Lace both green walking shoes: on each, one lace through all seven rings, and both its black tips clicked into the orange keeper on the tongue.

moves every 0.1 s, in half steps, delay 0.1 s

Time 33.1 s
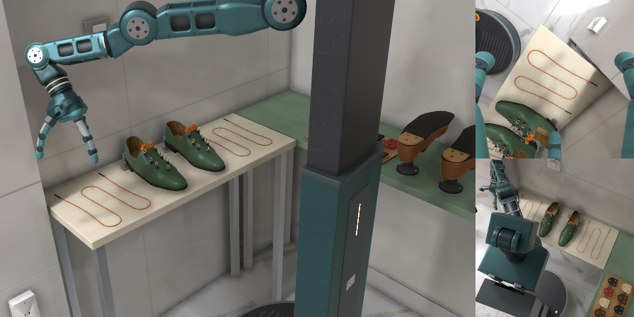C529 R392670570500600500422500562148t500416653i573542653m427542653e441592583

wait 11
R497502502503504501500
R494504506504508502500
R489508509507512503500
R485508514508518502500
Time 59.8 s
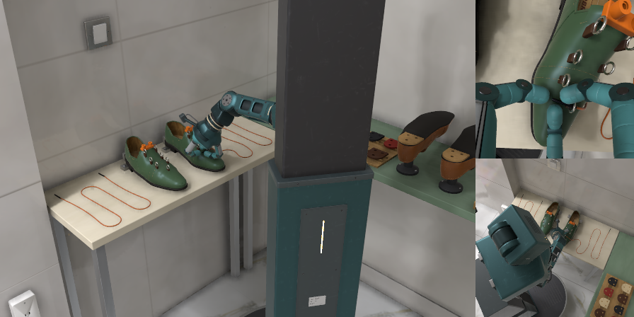C529 R469720652479586547584492553015t500484636i514508637m487507636e541652589

Rt500505500m504498500
Rt500505500i495497500m504498500
Rt500504500i495497500m504498500
Rt500504500i495497500m504498500
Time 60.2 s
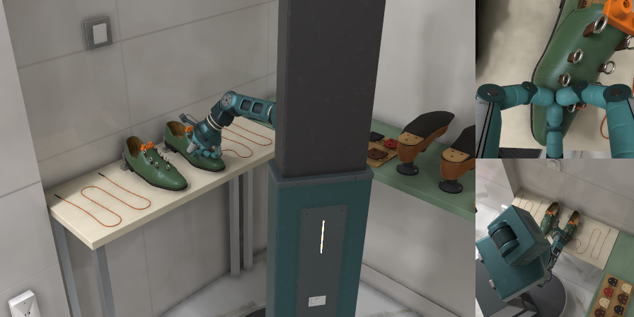C529 R469720652479586547584491553004t500491636i509505637m491505636e541652589

Rt500500499i499499499m501500499
Rt500502497i496497495m505497495
R497502499
R491498494499496506500t500504498i495497496m505497496
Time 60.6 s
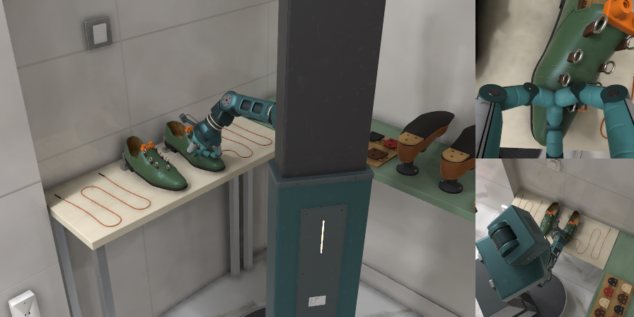C529 R469720652479586547584491554002t500492636i507504636m491505636e541652589

R486496485495494510500m505497497
R483494480493492512500
R481492481492492510500i494497496
R485496488494494506500m506497496
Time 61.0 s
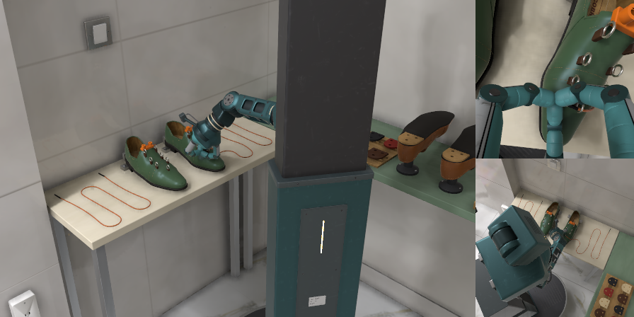C529 R466719649472586543582498557001t500492636i508504637m492505637e541652589

Rt500504498i493496496
Rm506496496
R500498500
hold
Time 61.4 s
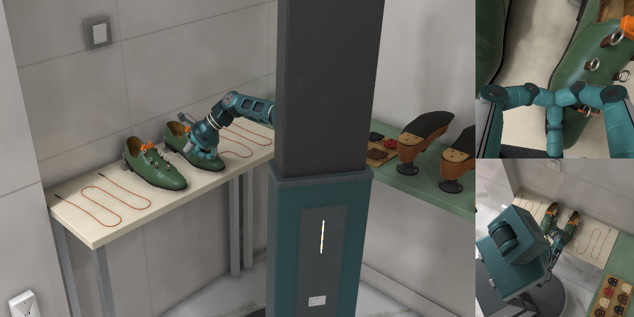C529 R465719648470586541581501558001t500492636i507504637m492505637e541652589

R499498498t500504497
R491498487501494497500
R486498471503486493500
R486504449506466484500
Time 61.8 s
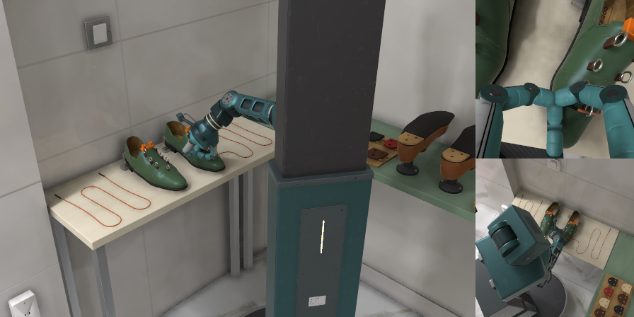C529 R464718646470586540580500561001t500492636i507504637m492505637e541652589

R495510429507448474500
R507514419506440472500
R517518415504442473500
R527520413501446476500
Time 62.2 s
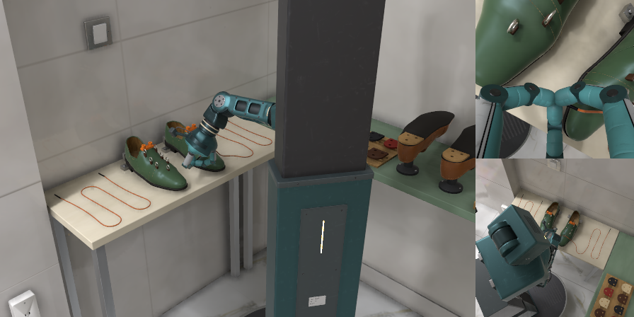C529 R463721632471589534553485584001t500492636i507504637m492505637e541652589

R531516418500448474500
R533514433498442471500i494497495
R532514453499432465500i494497495
R523514492501422464500
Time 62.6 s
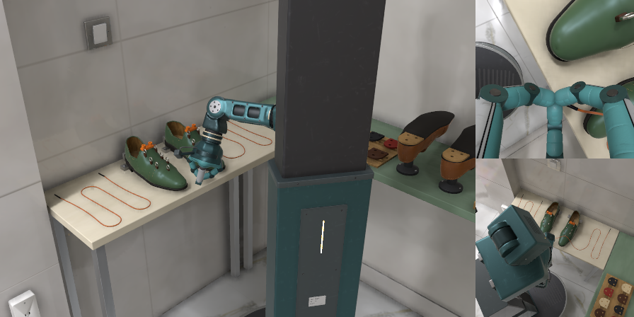C529 R470724616477594524512478597001t500492636i507504637m492505637e543652589

R511514528501416464500
R501522557499422469500
R496530567498436475500
R496530553497462485500
